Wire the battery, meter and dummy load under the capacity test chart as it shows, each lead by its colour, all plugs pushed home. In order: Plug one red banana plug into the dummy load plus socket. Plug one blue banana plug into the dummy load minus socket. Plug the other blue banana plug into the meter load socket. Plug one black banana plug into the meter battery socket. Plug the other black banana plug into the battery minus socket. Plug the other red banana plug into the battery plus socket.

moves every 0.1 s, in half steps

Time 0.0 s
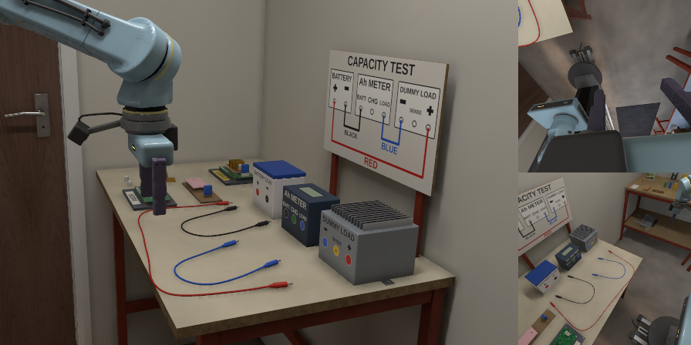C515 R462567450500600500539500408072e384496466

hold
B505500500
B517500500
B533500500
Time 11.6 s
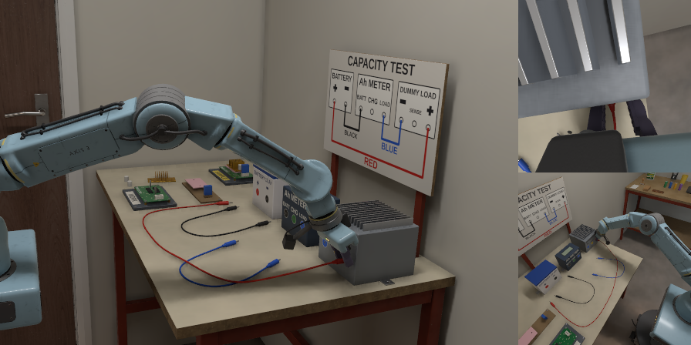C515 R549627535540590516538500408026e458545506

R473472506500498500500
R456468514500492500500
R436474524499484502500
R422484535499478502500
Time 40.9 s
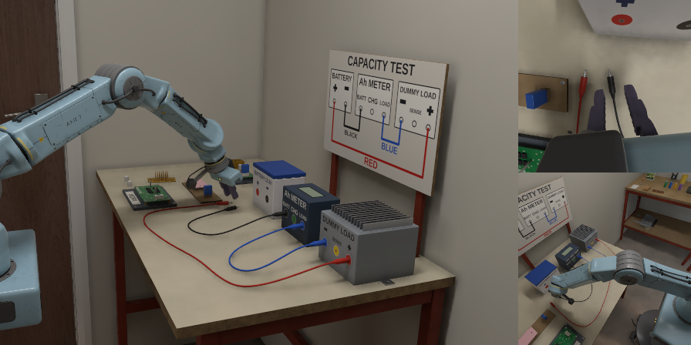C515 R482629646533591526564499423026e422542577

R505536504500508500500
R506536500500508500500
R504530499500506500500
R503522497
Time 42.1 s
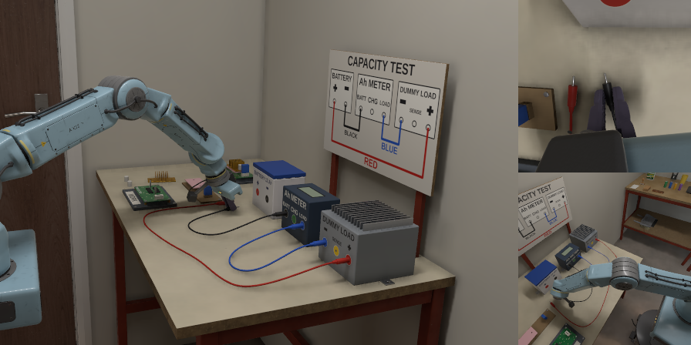C515 R483639646534591525560499420011e422548580

hold
hold
hold
R503488497
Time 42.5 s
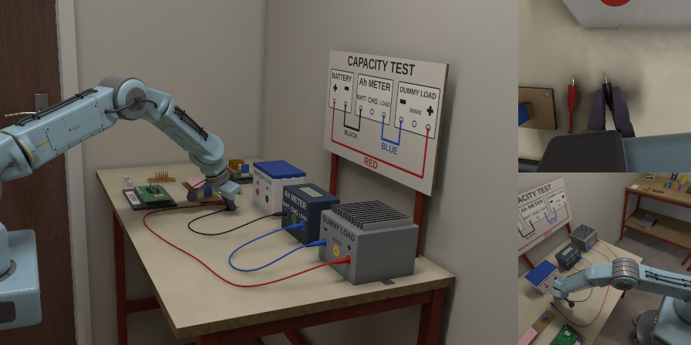C515 R483638646534591525560499420010e422548580

R506474494500502500500
R518462483500510500500
R530460470500518500500
R547464456500524500500
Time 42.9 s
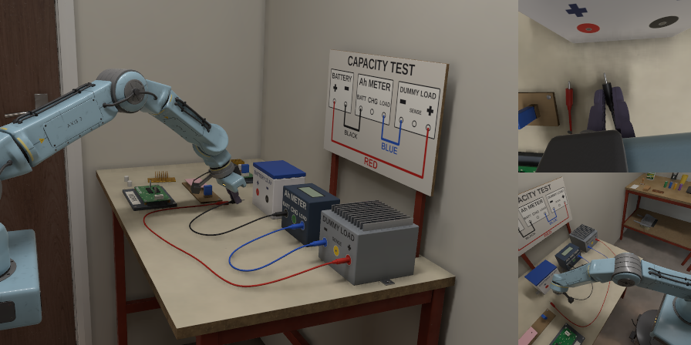C515 R488631641536591521552499415010e422544578

R557472451500526500500
R557484459500520500500
R546494474500514500500
R531498489
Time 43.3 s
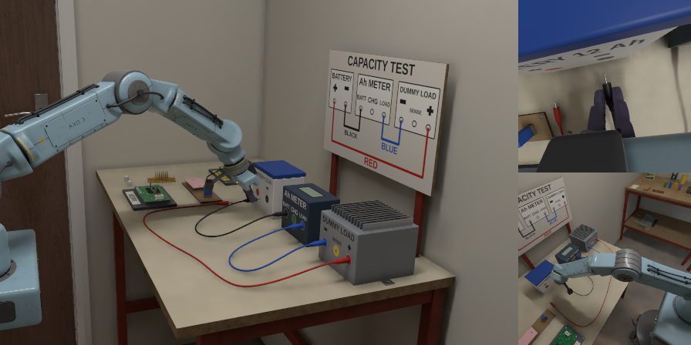C515 R499628634539591516540499408010e426544575

R520500498
hold
hold
hold
hold
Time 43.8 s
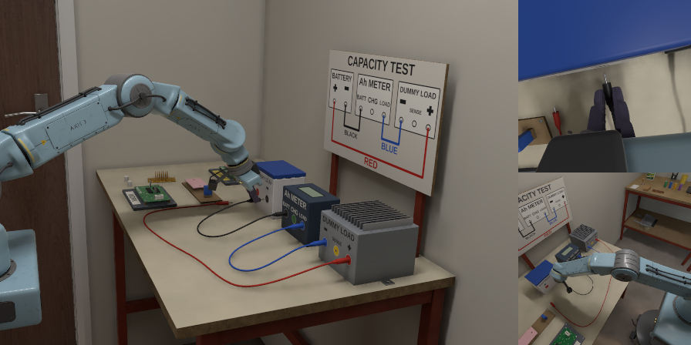C515 R501628634539591516540499408010e427546574

hold
R501500503
R505500504
R509502505
R511500505
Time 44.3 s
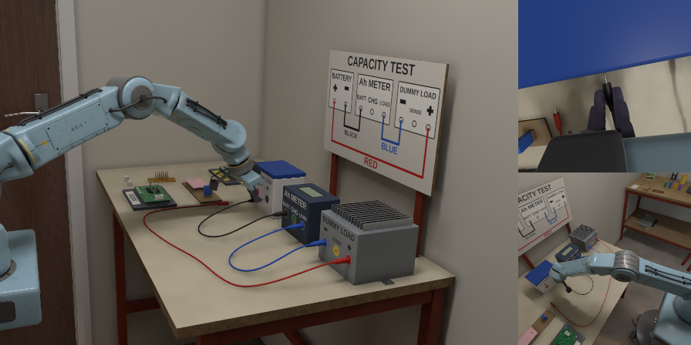C515 R502628634539591516540499408010e428548575

R511500505
R511498504
R511500504
R511500505
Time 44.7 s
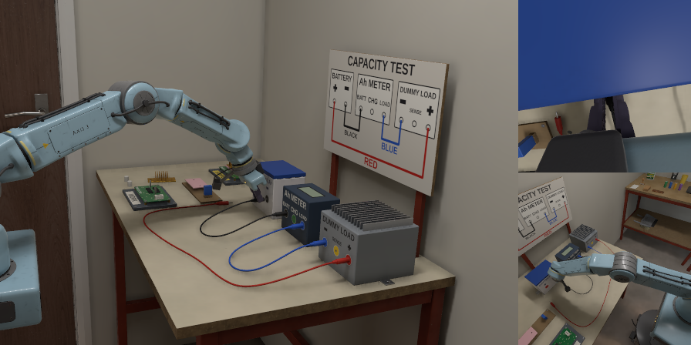C515 R504628635538591516540499408010e429550575

R513500506
R513500506
R515500507
R515500507
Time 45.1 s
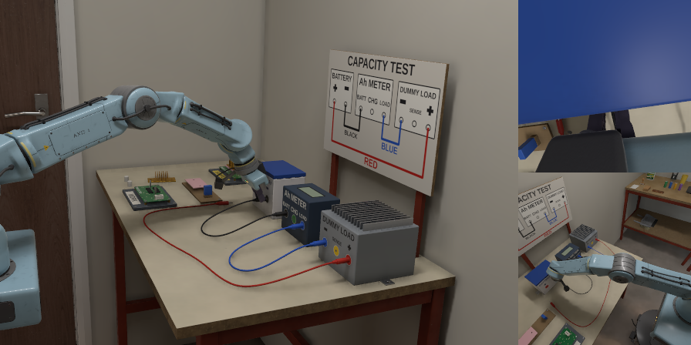C515 R505628636538591515539499408010e430553575

R517500507
R515500505
R517500507
R519500508
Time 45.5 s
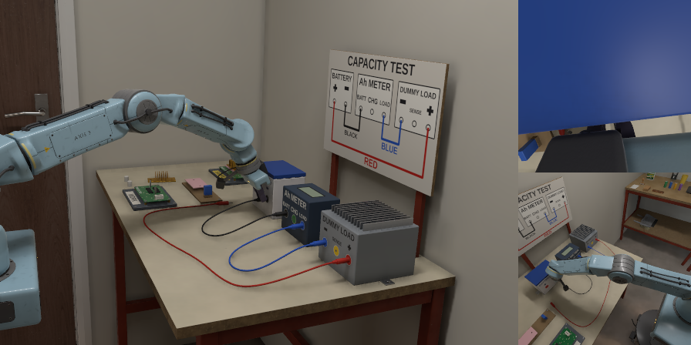C515 R506628636537591515539499408011e431556575

R520500508
R500502500501500498500
hold
hold
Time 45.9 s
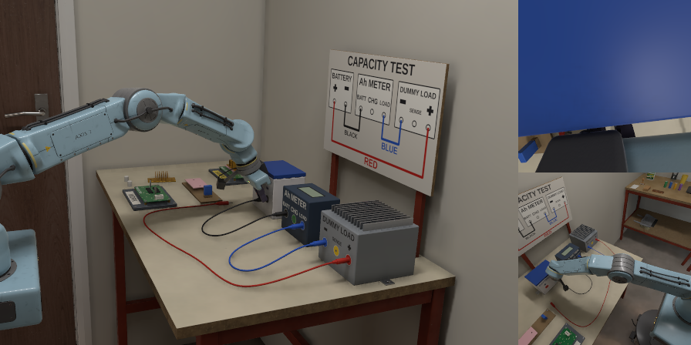C515 R506628637538591516539499408010e431554575

hold
hold
hold
R501500498501500498500
hold
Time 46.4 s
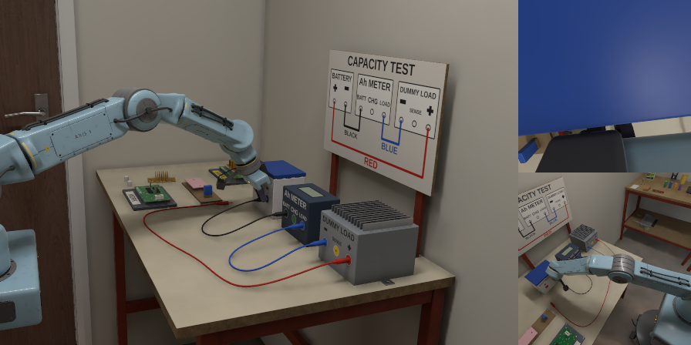C515 R506628637539591516539499408010e431554575

hold
R498500499500500500515
hold
hold
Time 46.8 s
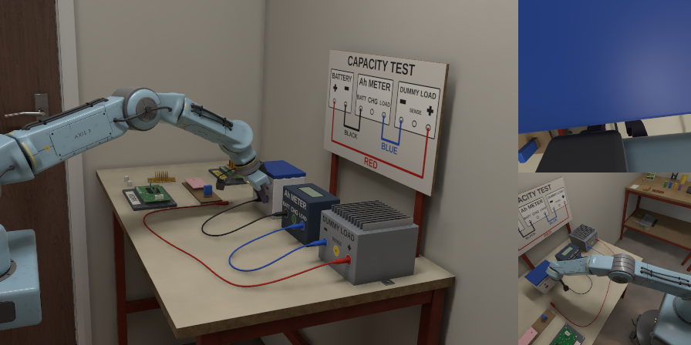C515 R506628636539591516539499408019e430554575

hold
R501498498
R500490500
R495482503
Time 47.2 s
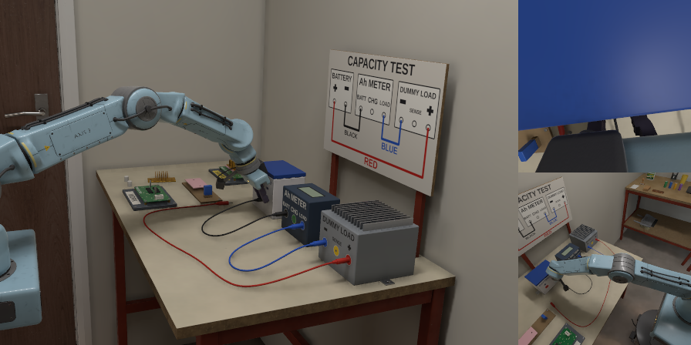C515 R506627636539591516539499408026e430553575

R483474507
R466470515
R452474527501504498500
R441482540501506498500
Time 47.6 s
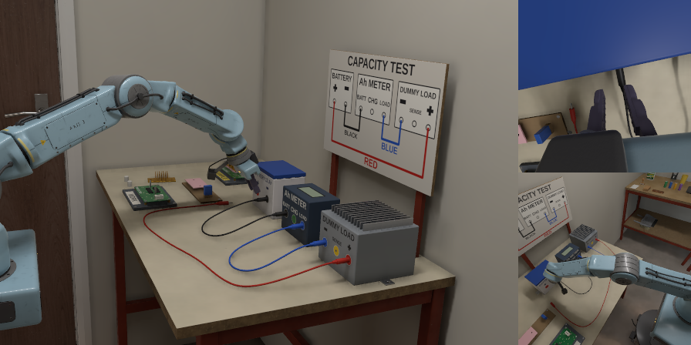C515 R500621639540590516538499408026e425547577

R434494551501508498500
R433502553501508496500
R433512555501508496500
R437520554501508496500
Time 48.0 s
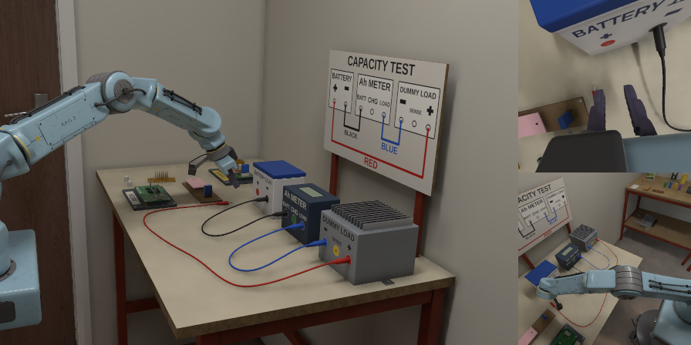C515 R484622652543589514532499405026e414547585

R450526545501506496500
R465528533501504498500
R480526517
R491518508
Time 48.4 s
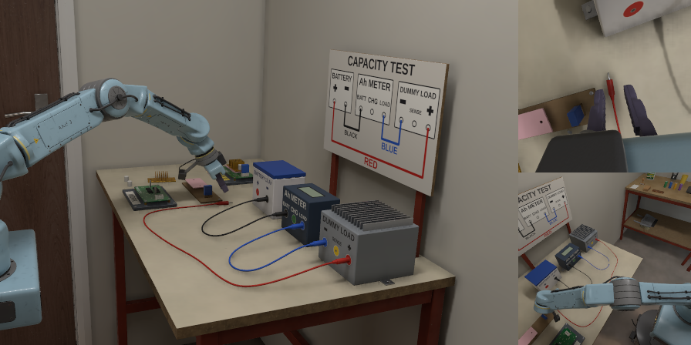C515 R477627658545588513530499404026e408552590

R497510503
hold
hold
hold
hold
